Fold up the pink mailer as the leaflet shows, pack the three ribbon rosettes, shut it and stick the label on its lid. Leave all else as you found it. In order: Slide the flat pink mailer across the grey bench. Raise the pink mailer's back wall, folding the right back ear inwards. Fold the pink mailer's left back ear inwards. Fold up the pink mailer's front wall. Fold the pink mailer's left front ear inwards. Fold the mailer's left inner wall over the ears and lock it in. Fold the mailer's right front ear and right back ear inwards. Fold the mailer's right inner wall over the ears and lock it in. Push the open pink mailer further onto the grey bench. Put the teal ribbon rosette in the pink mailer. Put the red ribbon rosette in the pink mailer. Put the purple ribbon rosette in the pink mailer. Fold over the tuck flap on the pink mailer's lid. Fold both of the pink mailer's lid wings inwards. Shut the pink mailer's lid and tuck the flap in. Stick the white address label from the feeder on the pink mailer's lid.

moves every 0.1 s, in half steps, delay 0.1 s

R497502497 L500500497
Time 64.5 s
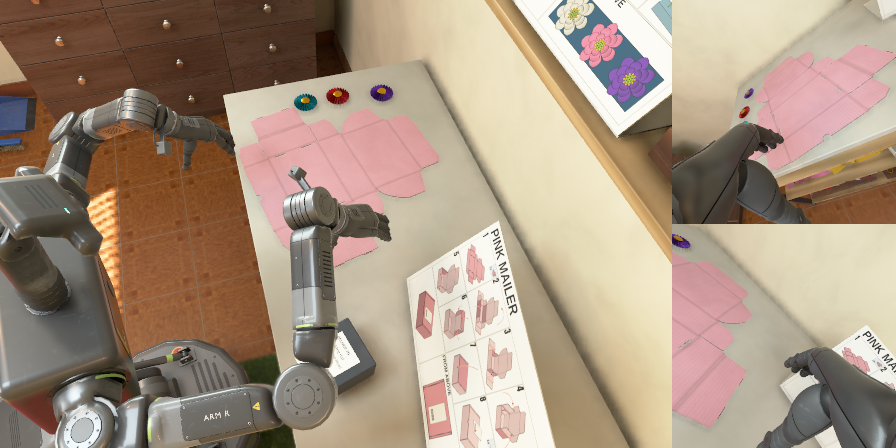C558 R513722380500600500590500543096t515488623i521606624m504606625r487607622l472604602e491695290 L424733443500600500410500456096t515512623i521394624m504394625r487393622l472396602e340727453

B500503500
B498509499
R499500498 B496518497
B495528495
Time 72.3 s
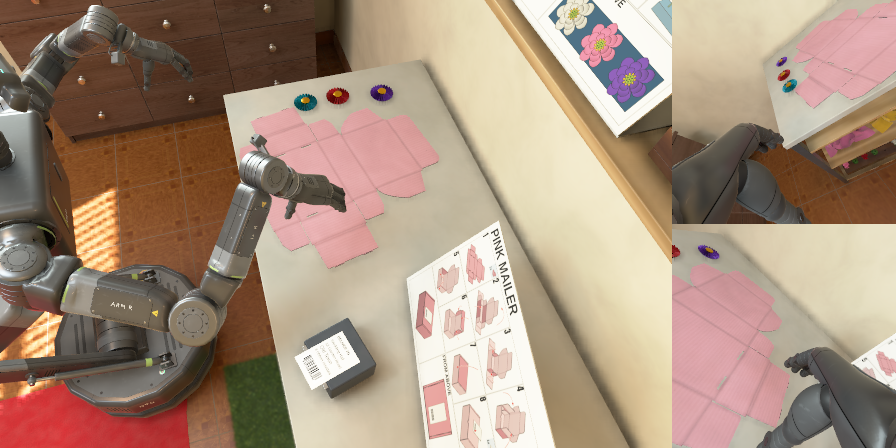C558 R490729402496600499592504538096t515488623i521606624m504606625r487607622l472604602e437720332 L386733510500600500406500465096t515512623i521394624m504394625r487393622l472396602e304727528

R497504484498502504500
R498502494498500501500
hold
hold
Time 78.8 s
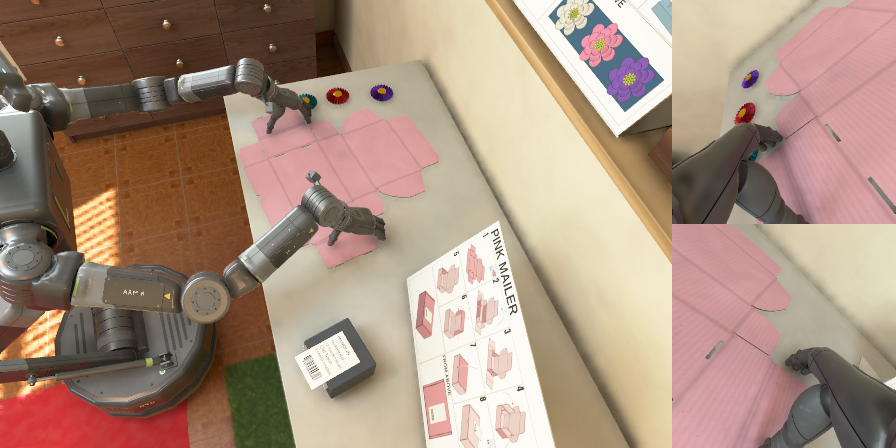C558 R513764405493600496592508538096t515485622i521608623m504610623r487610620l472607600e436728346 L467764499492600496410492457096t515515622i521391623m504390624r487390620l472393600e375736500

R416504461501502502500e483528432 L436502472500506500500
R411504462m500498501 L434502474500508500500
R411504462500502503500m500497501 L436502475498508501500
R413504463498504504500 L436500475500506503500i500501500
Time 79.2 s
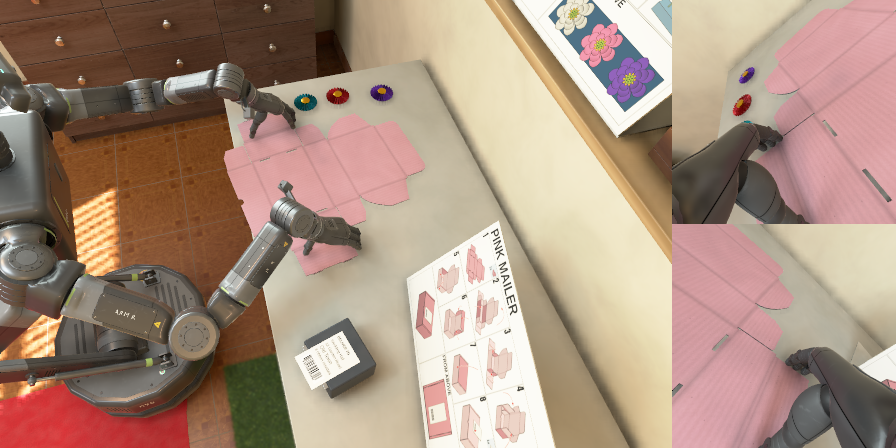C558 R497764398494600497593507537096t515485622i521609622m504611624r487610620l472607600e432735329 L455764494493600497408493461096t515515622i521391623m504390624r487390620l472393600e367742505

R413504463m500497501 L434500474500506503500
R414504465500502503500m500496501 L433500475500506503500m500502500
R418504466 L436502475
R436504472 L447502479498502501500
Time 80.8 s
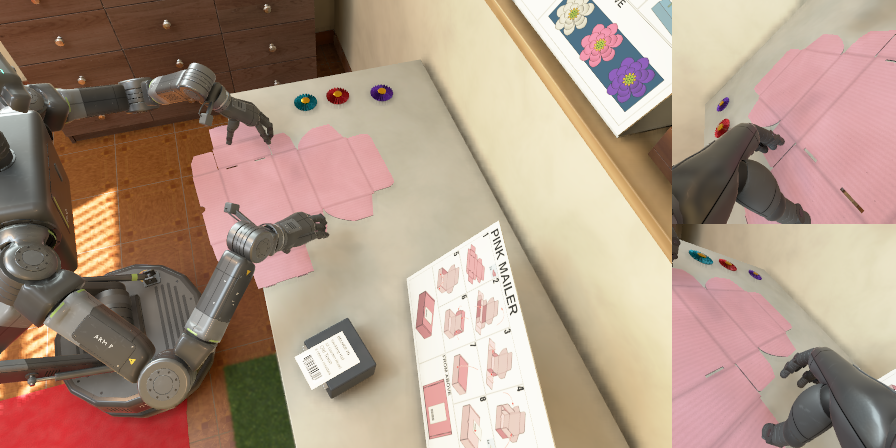C558 R482751396510598516572482567073t515508625i521583626m504609624r488584622l472597606e422736307 L442755476494600499401494491096t515508624i521397625m504395625r488393622l472395602e362744507

R522490505517470483500t500502500 L515492462500522497500
R521492503517470483500m500498501r500507500l500500501 L514496463499520498500
R523494502516468484500t500512499i500493500m500494501l500503500 L514496463499520498500
R523498502516468484500t500501500i500499500r500498500l500495500 L515500462500522497500
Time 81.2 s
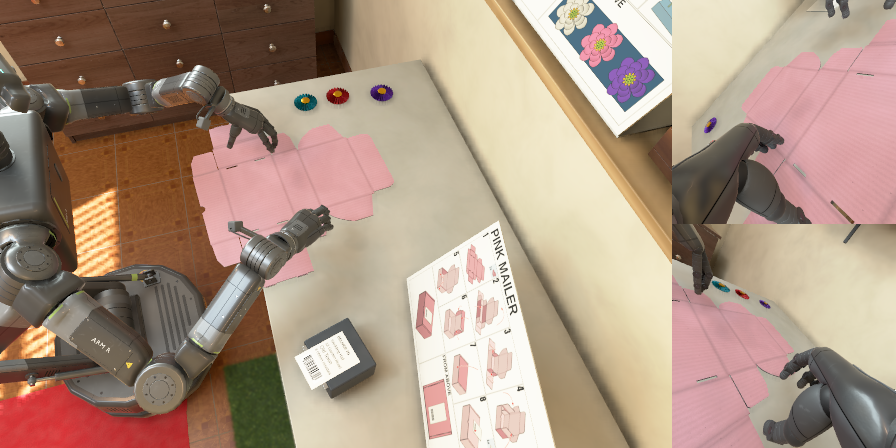C558 R487748398515594531554466577069t515511625i521582626m504608625r488587622l472590609e421738305 L445753469495600499400495505096t515512623i521396625m504394625r488393622l472395602e366743505

R527500504517468483500i500501500m500491500r500496500 L515502462500522497500
R528502506517468483500m500488500r500495500l500495500 L512504461500522497500
R529504507516468482500m500488500r500497500 L512506461500522497500
R529504507516468482500m500488500r500498500 L514508463500522497500
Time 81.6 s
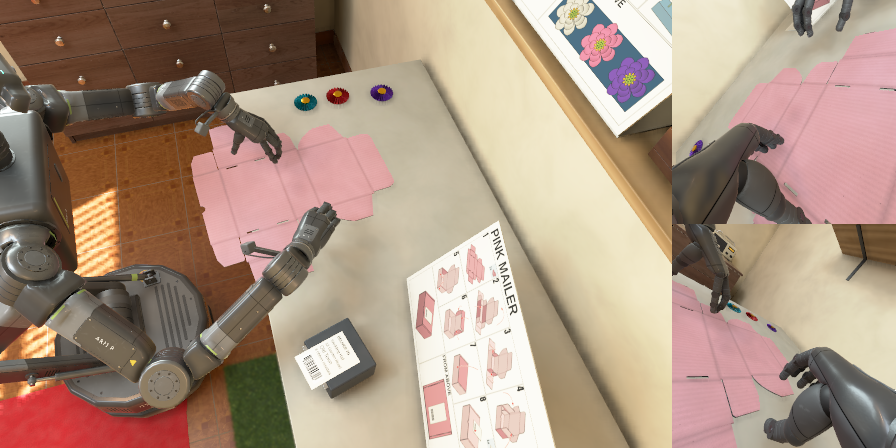C558 R493748400517587546528451582060t515512625i521581626m504593625r488583622l472584609e422742311 L449754461497600500403497523096t515512623i521396625m504394625r488393622l472395602e370743501

R529506507516470482500 L515508462499520498500
R531506506517470483500t501513498i500493499m500499500 L514510463499520498500
R529506504517468483500t500500499i501500500m500498500 L514510463500522497500
R529508504516468482500t499500500i500501500 L514510463500522497500
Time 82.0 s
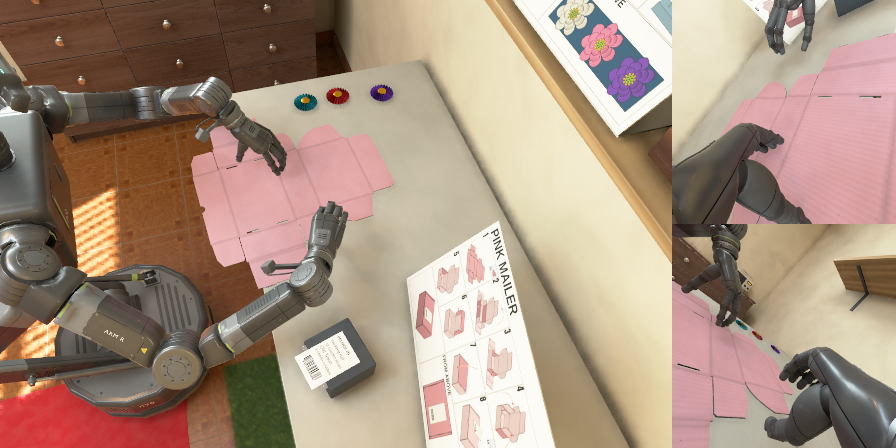C558 R498749402516580558508441580050t516518624i521578625m504587625r488582622l472584609e424744319 L452756455498600500406498535096t515512623i521396625m504394625r488393622l472395602e372744499

R528508506514470483500t499493500i500504500m500495500 L514508463499520496500
R524506504513476487500t500497500m500496500 L510508468500516497500
R517504502510482490500t500498500 L508506478500512497500
R507504499505490493500 L503502487500508500500
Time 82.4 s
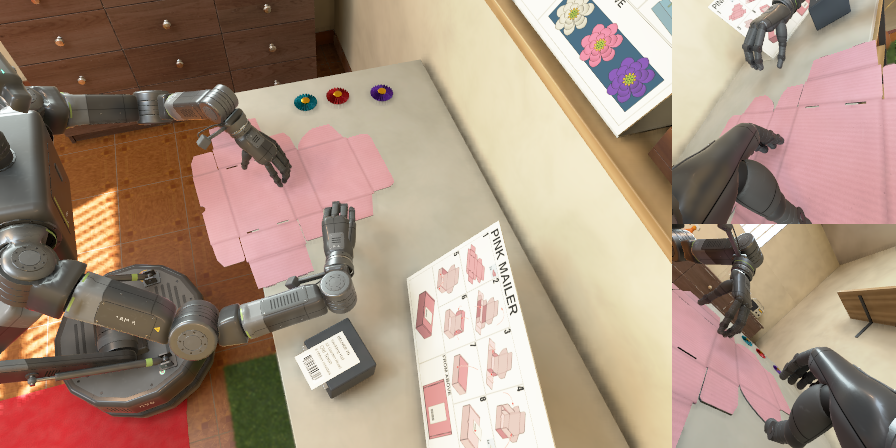C558 R504750404511572569485433573054t515512624i521582625m504582625r488582622l472584609e432738334 L455758448500600500412500548096t515512623i521396625m504394625r488393622l472395602e375744495

hold
L497500497500500500500
R499500496
L499500498
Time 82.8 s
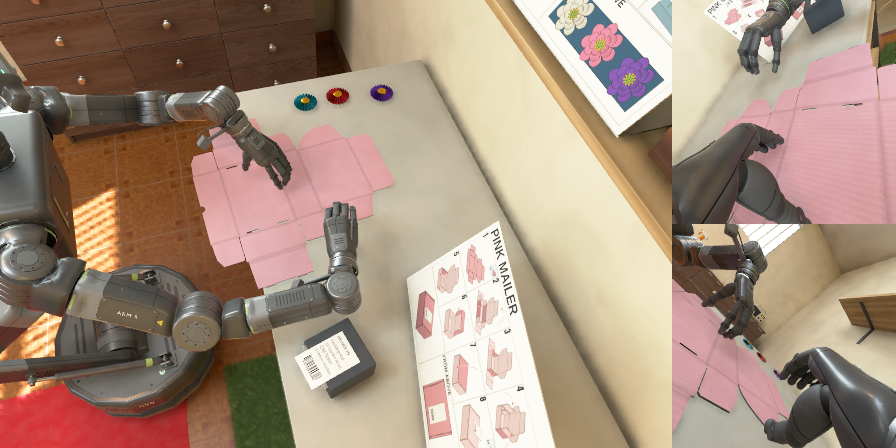C558 R504750404511571570482432572055t515512624i521582625m504582625r488582622l472584609e432736336 L455758448500600500413500549096t515512623i521396625m504394625r488393622l472395602e375744495

B496500500
B484499499
B470498498
B464498497
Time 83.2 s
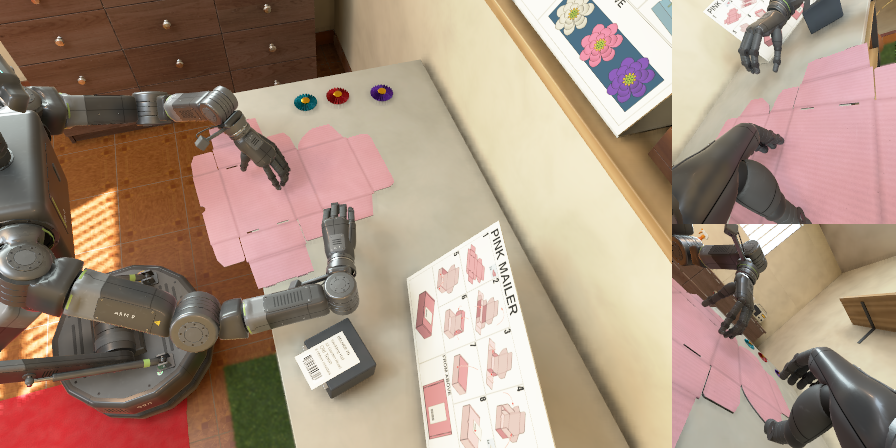C558 R502750403510572569483433572055t515512624i521582625m504582625r488582622l472584609e431736335 L452758447500600500413500549096t515512623i521396625m504394625r488393622l472395602e373744494

B472499498
B488499500
hold
hold
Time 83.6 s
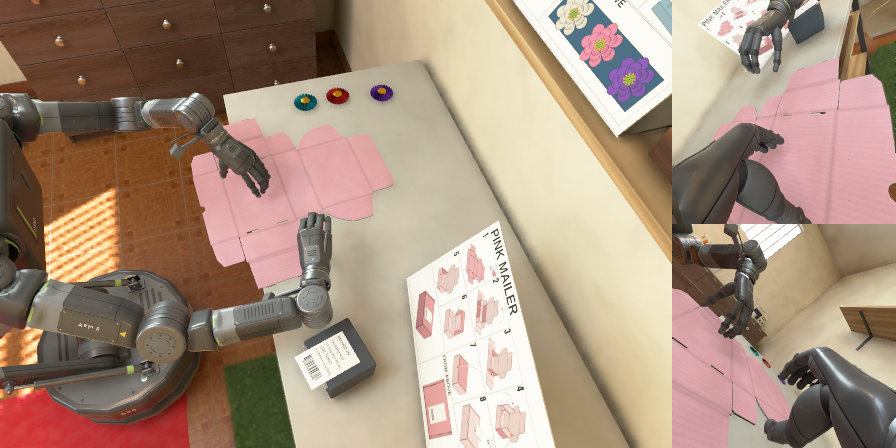C558 R491749397512571570483432572055t515512624i521582625m504582625r488582622l472584609e420735330 L441757441501600500413500550096t515512623i521396625m504394625r488393622l472395602e364744488

hold
hold
hold
hold
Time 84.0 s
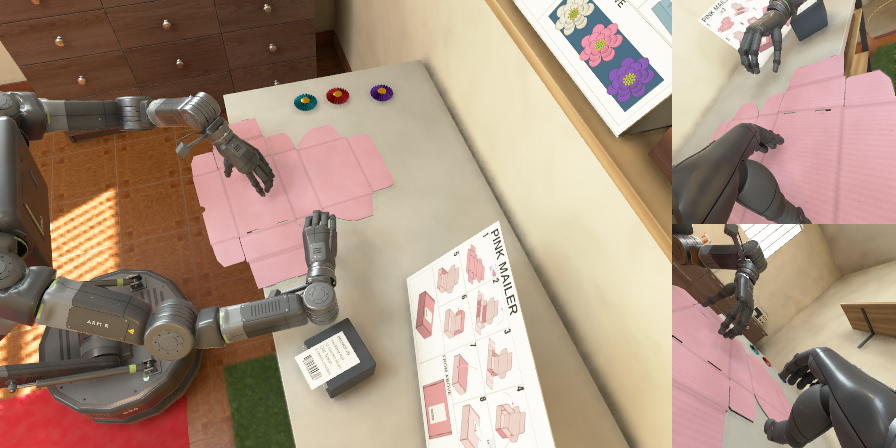C558 R492750398511571569483433572055t515512624i521582625m504582625r488582622l472584609e421736331 L443757442500600500413500550096t515512623i521396625m504394625r488393622l472395602e364744489

hold
hold
hold
R499506506 L497512500
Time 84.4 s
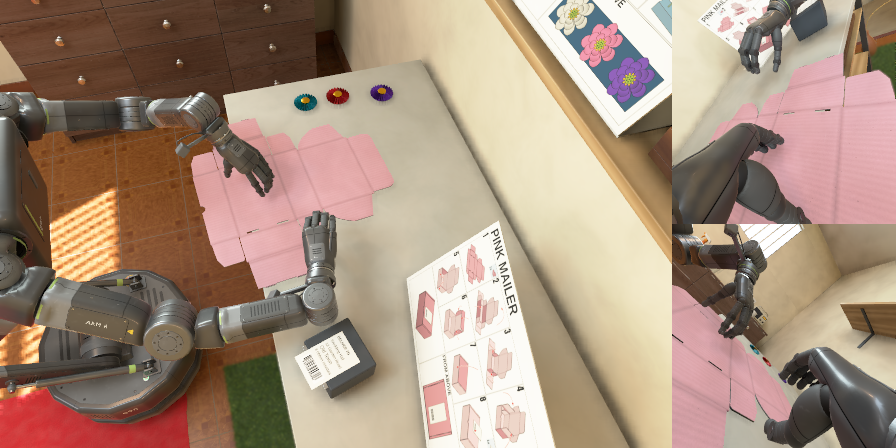C558 R492750398511571569483433572055t515512624i521582625m504582625r488582622l472584609e421736331 L443758442500600500413500550096t515512623i521396625m504394625r488393622l472395602e364744489

R502512512 L495524504
R503518516 L495534507
R501520514 L495532507502498499500
R499522508 L496526501504500492500
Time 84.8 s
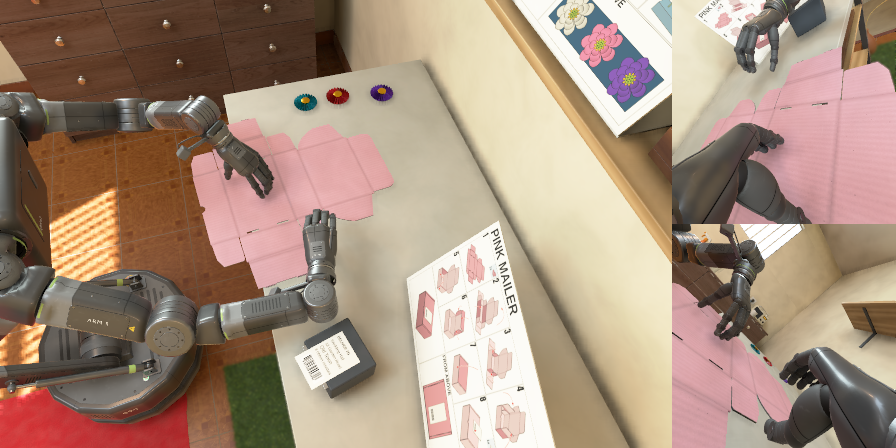C558 R493752401511571569483433572055t515512624i521582625m504582625r488582622l472584609e421736333 L442762443500600500413500549096t515512623i521396625m504394625r488393622l472395602e362746489

R498524507 L495516497506500482500
R498520510 L492506494511500475500
R496516517500498500500 L491502495511500473500
R494510518 L491502495511500473500
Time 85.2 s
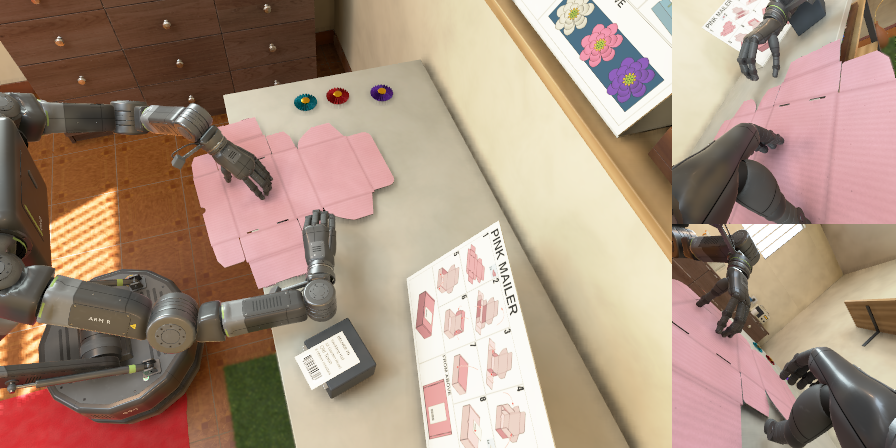C558 R492756403511571569483432572055t515512624i521582625m504582625r488582622l472584609e421737335 L442764443513599505413509549096t515512623i521396625m504394625r488393622l472395602e358749491

R492506522 L492502496510500474500
R490504529 L493502495506500482500
R488500536
R486498540
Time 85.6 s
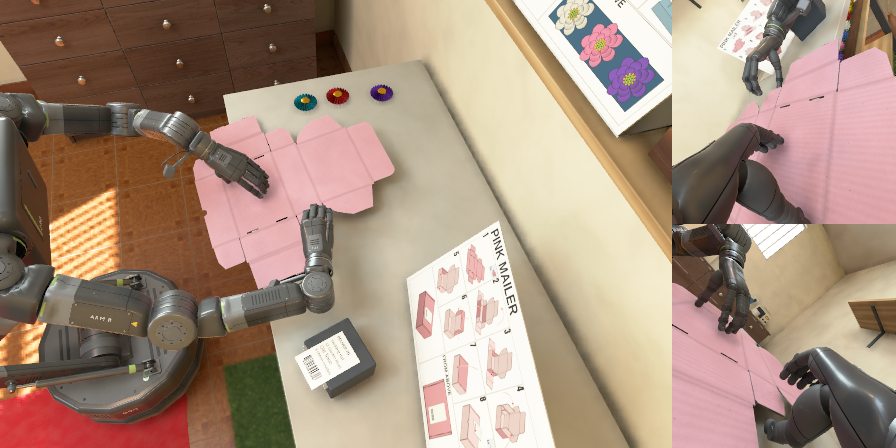C558 R490757409510571569482433572055t515512624i521582625m504582625r488582622l472584609e420738337 L441764443527596510415518550096t515512623i521396625m504394625r488393622l472395602e353753492

R483498542497500500500t500503500i500497500m500497500r500497500l500496500
R485496535484498500500t500504500i500498500m500499500r500494500l500494500 L502504499496500508500
R488494523470494499500t501513499i500494500m500497500 L506506501494500518500
R490490513463492499500t502523496i500490499m500495499 L508506501491500523500
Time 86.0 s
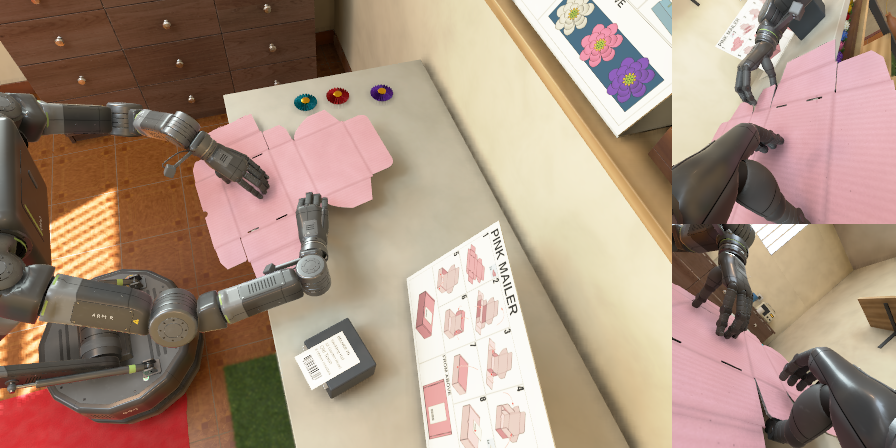C558 R487757416510576564482438576051t514514624i521580625m504580625r488578622l472580609e419740339 L441764443524597509415516550096t515513623i521396625m504394625r488393622l472395602e353753492

R488492510462492501500t502524495i500489498m500494498 L508508501490500526500
R489492509466494500500t503522494i500489498m500494498 L507510499489500527500t501498501
R491494505473494499500t502516495i500492498 L506514501491500523500
R493496504479496499500t502519493i499486497m500489499r500498500l500498500 L503518497493500516500t501497501
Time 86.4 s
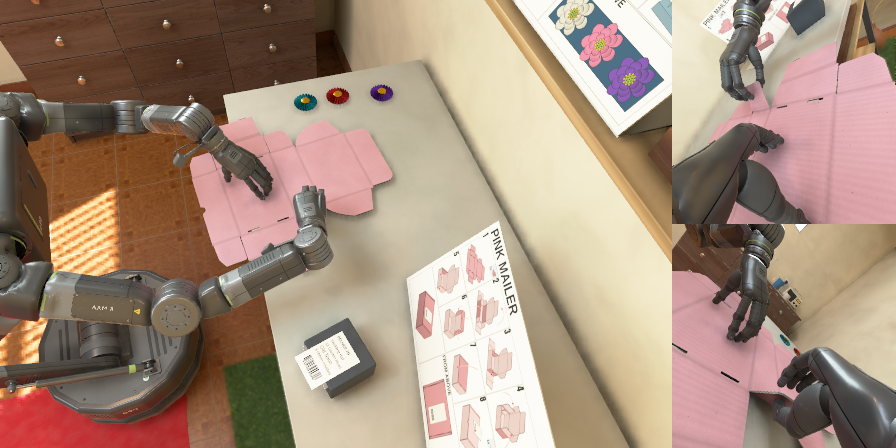C558 R485755418507590544477459588016t517539619i521566623m504574623r488577622l472579609e423733341 L442765444506600502413504549096t515514622i521396625m504394625r488393622l472395602e359749490

R492494506478496502500t501511496i500490498r500492500l500493500 L500520497498500510500
R487492513472494500500t501507498i500493499m500492499r500489500l500489500 L499524498t500496502
R483490517464490501500t501507497i500493498m500496500 L499526498
R485494513467492501500t502508496 Lt500495502
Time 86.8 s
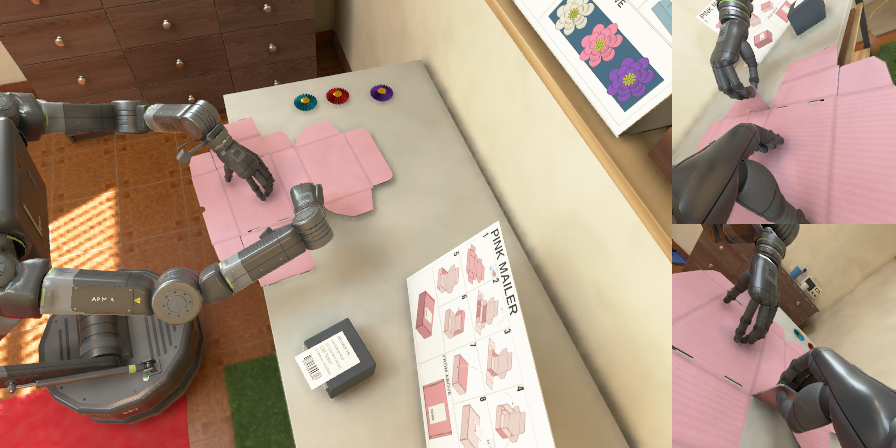C558 R483754420506596528474475593000t516547618i521560623m504564623r488568622l472570609e424727345 L443765444503600499413503549096t515514622i521396625m504395624r488393622l472395602e360748490

R489498509474492500500t502511495i500489497m500495499r500495500l500495500 Lt500494502
R491500508480494501500t502510496i500490497m500495499r500495500l500495500 Lm500498502
R489500509480494501500t502508498i500490498r500495500l501495500 Lt500494502
R492502506486496501500t502506498i499492498m500497500r500496499l501496500 Lm499498502
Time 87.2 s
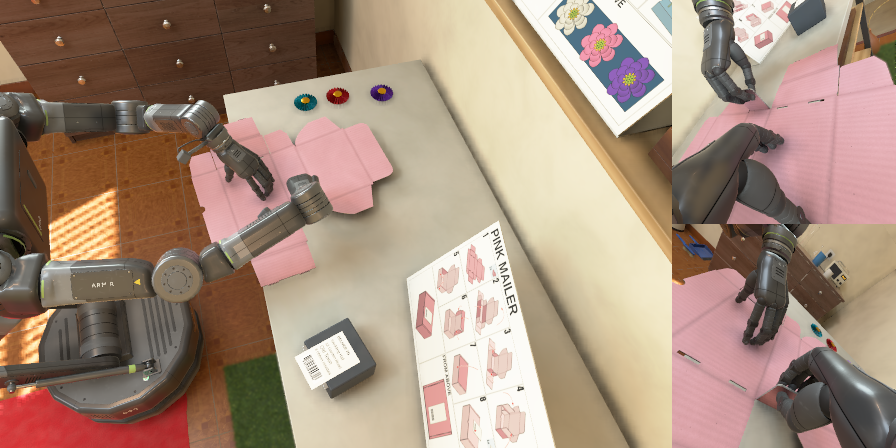C558 R481753422505600509469493595000t516546619i521559623m504561623r488562622l472563609e425717355 L443765444504600499413503549096t515514622i521396625m504395625r488393622l472395602e360748490

Rt502504500i499494499m500498501l500497500 Lt500493502
Rt502501500i500496499m500500501r500498499l499500500 L499528498502500509500
Rt502498502i500498500r500499500 Lm499497501
Rt502496502i500499500m500501501r500501500l501500500 Lt500493502
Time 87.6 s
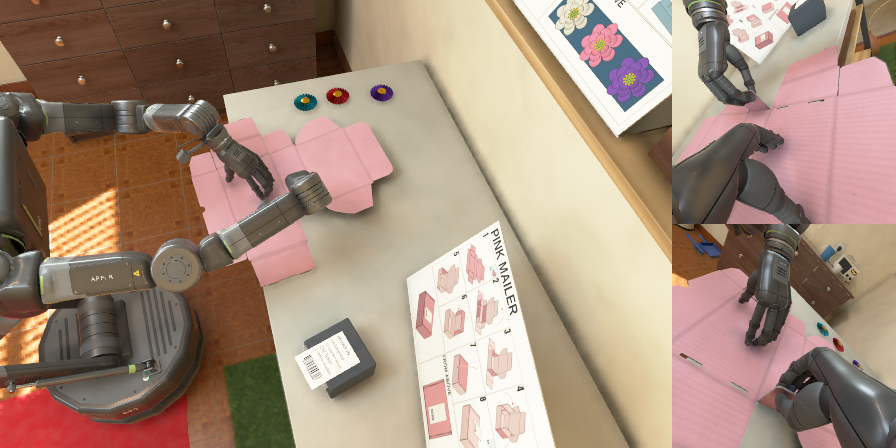C558 R480753422504600506468496595001t516543621i521558624m504560624r487560622l471562609e425716357 L443765444503600499413504549096t515513622i521396625m504395625r488393622l472395602e360748490

Rt501496502i500500501m500500501r500499500
Rt499496501 Lt499495501
Rt498492502i501504501m500501500r500501500l500503500 Lt499497500
Rt498490502i500505500m500502500r500503500l500504500 Lt499500500m499496501
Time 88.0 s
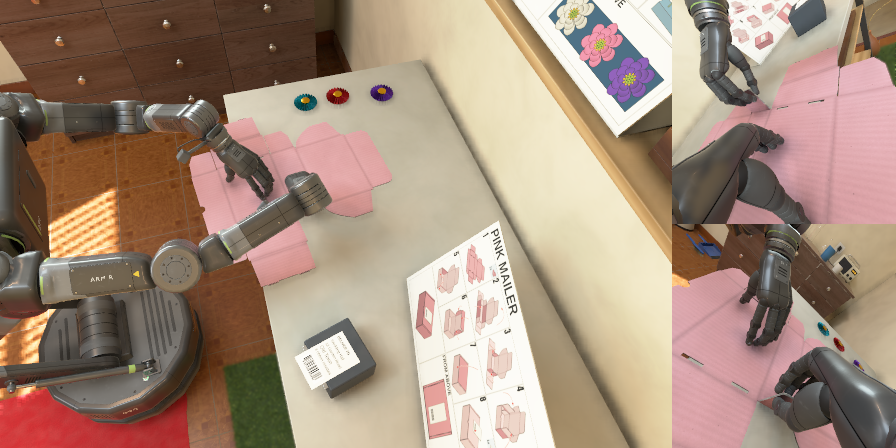C558 R480753422504600506468496595006t516538623i521558625m504560625r487560622l472561609e425716356 L442765444504600499413504549096t515512622i521396625m504395625r488393622l472395602e360748490

Rt499491501i500504500 Lt499503499
hold
hold
R504502502496494501500t500501500i500498500m500498500r500497500l500497500 Lm500495501
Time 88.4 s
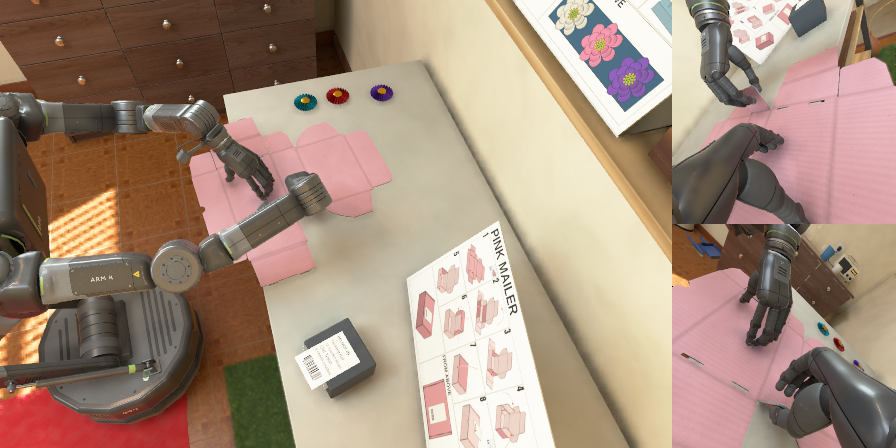C558 R480753422504600506468496595020t515527625i521562625m504562625r487563622l472565609e425716356 L443765443504600498413504549096t515514621i521396625m504396625r488393622l472395602e360748490

R505502503490488500500t501506499i500499500m500499500r500495500l500494500 Lm500494501
R501500504492488499500t502516496i500494498m500497499
Rt503526491i500489496m500495498 Lm499493501
Rt503532486i499485494m501492497
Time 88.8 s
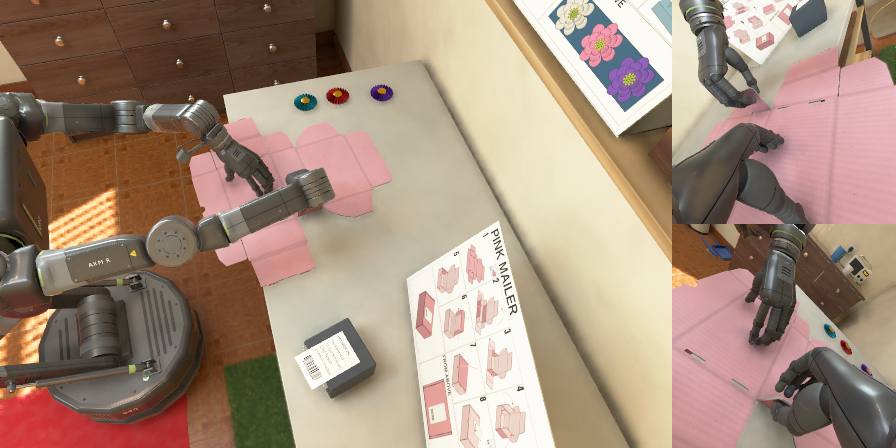C558 R480753423504600501462500593008t516536623i521558624m504560625r487558622l472560609e424708366 L443765444504600498413505549096t515515621i521396625m505395626r488393622l472395602e360748490

Rt503523489 Lm499493500
Ri499486494m500494498r500498500l500498500 L497528497m499493500
Rt503520490i500484494m500493497r500496500 Lm499492499
Rt503521490m500492497r501494498l500497500
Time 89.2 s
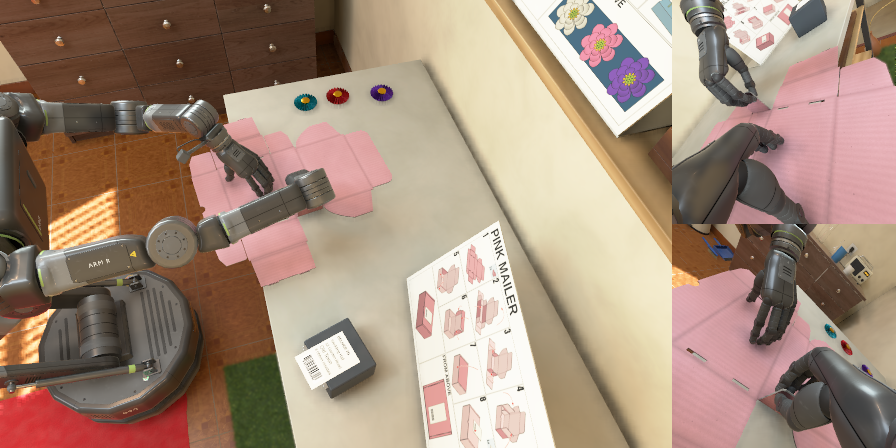C558 R480753422504600502462500592000t516544621i521556624m504557624r487557622l472558609e424708366 L442765444504600498413505549096t514515621i521396625m504395626r488393622l472395602e360749490

Rt503522489i499484493r501494497
R503502497502500496500 Lm499492500
R497502497504500489500t503524488i498484493m501493497r500496498l500498500
R492502494506500485500e510556427
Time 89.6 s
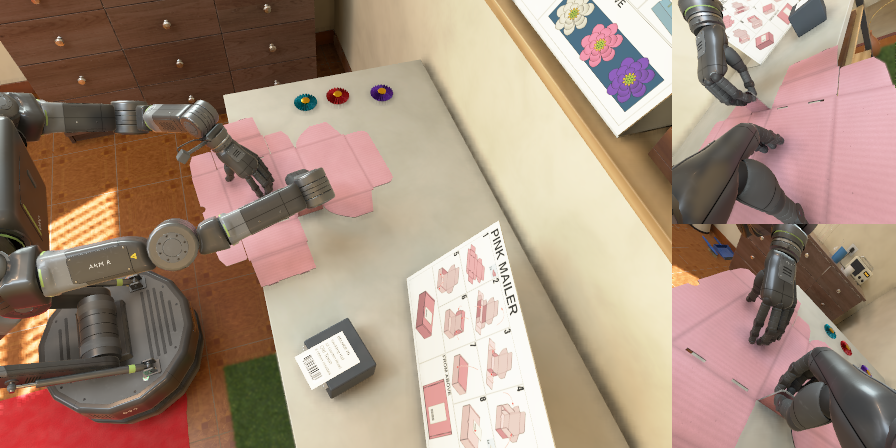C558 R480753423507600502462500592000t516543621i520555624m504556624r488556621l472556609e425712361 L442765444504600498413504549096t514515621i521396625m504393625r488393622l472395602e360748490

R488502492507502484500r500497499l501498499 Lt501501500
R485502491510500481500
R482502491512500474500
R478504489515500467500
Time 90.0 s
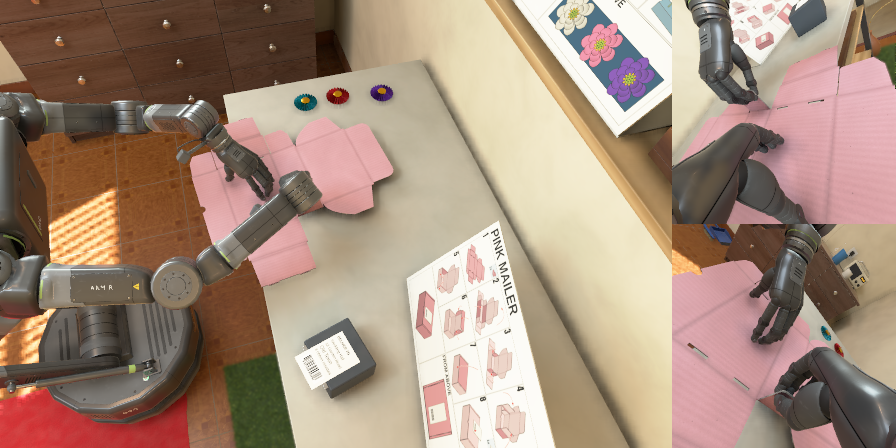C558 R479753422518598507462500592000t516543622i520555624m505556624r487556622l472555609e426720349 L443765443504600498413504549096t514515621i521396625m504393625r488393622l472395602e360748490

R475506489515500465500
R474508488516500463500
R474510488516500463500 Lm499494500
R475510489516500466500
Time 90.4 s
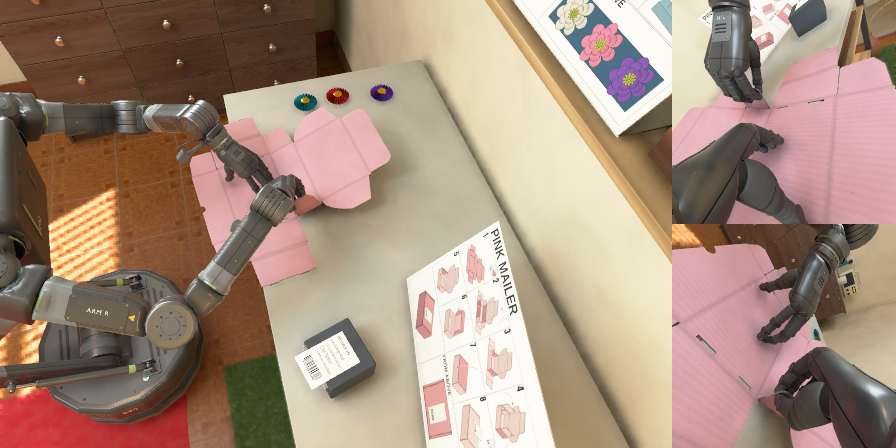C558 R475753420545588518462500593000t516543622i520555624m505556624r487556622l472555609e422733329 L443765443504600498413504549096t514515621i521396625m504393625r488393622l472395602e360748490

R477512491516500466500 Lt502500500
R478514489515500465500 Lm500494500
R477516488515500465500
R478516489515500465500
